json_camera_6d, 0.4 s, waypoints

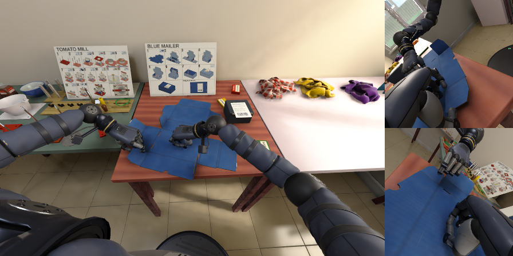R -64 83 642, -23 62 75, -94 -35 0, 0, tips 16 39 104, 19 50 107, 6 43 68, -10 41 61, -21 40 55. L -236 102 601, 19 71 68, -95 -5 32, 29, tips 16 -16 108, 16 -76 108, 6 -44 74, -10 -40 66, -21 -39 60. Base. Camera 523, 0 -69 -73
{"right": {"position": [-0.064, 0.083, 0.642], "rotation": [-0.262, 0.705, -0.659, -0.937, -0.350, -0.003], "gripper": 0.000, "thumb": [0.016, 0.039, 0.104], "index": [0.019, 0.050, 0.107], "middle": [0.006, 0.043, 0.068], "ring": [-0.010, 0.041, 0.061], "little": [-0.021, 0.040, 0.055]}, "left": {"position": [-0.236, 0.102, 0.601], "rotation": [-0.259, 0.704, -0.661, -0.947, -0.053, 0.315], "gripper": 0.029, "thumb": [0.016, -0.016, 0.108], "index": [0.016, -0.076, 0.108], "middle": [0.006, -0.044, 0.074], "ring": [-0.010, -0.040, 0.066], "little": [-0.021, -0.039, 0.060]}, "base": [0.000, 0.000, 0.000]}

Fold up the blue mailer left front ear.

{"right": {"position": [-0.065, 0.095, 0.654], "rotation": [-0.258, 0.698, -0.668, -0.934, -0.358, -0.014], "gripper": 0.000, "thumb": [0.017, 0.041, 0.106], "index": [0.019, 0.050, 0.106], "middle": [0.006, 0.043, 0.068], "ring": [-0.010, 0.040, 0.062], "little": [-0.021, 0.040, 0.055]}, "left": {"position": [-0.223, 0.086, 0.581], "rotation": [-0.260, 0.702, -0.662, -0.898, 0.077, 0.434], "gripper": 0.022, "thumb": [0.017, -0.022, 0.105], "index": [0.017, -0.074, 0.107], "middle": [0.006, -0.044, 0.075], "ring": [-0.010, -0.040, 0.066], "little": [-0.022, -0.039, 0.059]}, "base": [0.000, 0.000, 0.000]}
